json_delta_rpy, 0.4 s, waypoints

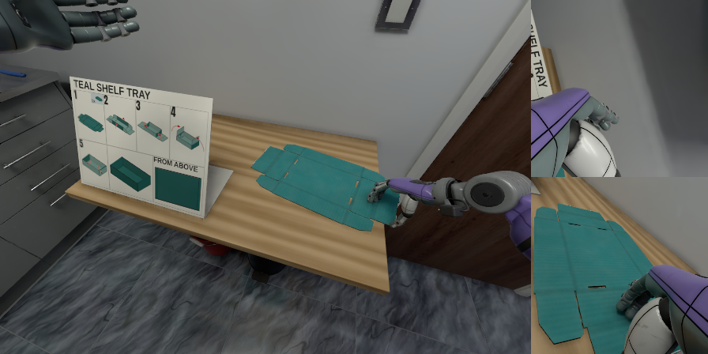R 497 -311 18, -2 19 -98, 94 33 5, 66, tips 15 6 124, 21 88 126, 4 86 125, -12 88 122. L 511 183 455, 45 -88 12, -85 -39 35, 96, tips 15 12 123, 21 -106 124, 4 -106 125, -13 -107 122. Base. Head 0 46. Camera 178 0 476, 70 0 -72, 0 -100 0

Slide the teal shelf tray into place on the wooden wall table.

{"right": {"position": {"x": 53.5, "y": 24.1, "z": 27.1}, "rotation": {"roll": -7.6, "pitch": -4.6, "yaw": 7.3}, "grip": 0.79, "thumb": {"thumb_x": 0.0, "thumb_y": -5.6, "thumb_z": 0.0}, "index": {"index_x": 0.0, "index_y": 5.2, "index_z": 0.0}, "middle": {"middle_x": -0.2, "middle_y": 7.2, "middle_z": 0.4}, "ring": {"ring_x": 0.0, "ring_y": 5.2, "ring_z": 0.0}}, "left": {"position": {"x": 0.6, "y": -0.2, "z": -0.2}}, "base": {"forward": 0.0, "left": -0.1, "turn_left": 0.0}}
